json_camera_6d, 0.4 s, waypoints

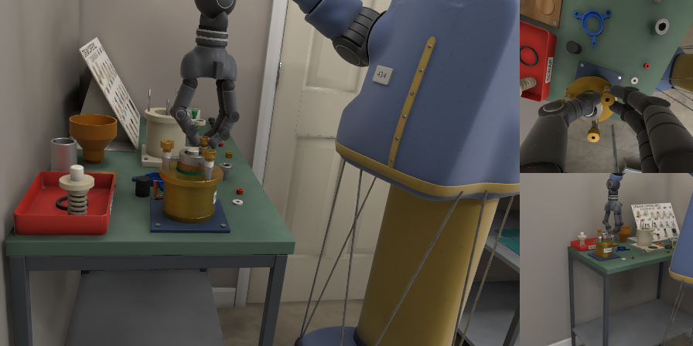R -113 -75 903, -12 94 33, 87 -6 48, 13, tips 0 -20 176, 15 15 177, -15 16 178. Camera 400, 13 -94 -33
{"arm": {"position": [-0.113, -0.075, 0.903], "rotation": [-0.469, -0.346, 0.813, 0.875, -0.056, 0.481], "gripper": 0.013, "thumb": [0.000, -0.020, 0.176], "index": [0.015, 0.015, 0.177], "middle": [-0.015, 0.016, 0.178]}}

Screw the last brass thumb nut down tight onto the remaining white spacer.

{"arm": {"position": [-0.114, -0.076, 0.904], "rotation": [0.288, -0.286, 0.914, 0.950, 0.205, -0.236], "gripper": 0.000, "thumb": [0.000, -0.008, 0.172], "index": [0.015, 0.007, 0.175], "middle": [-0.015, 0.005, 0.175]}}
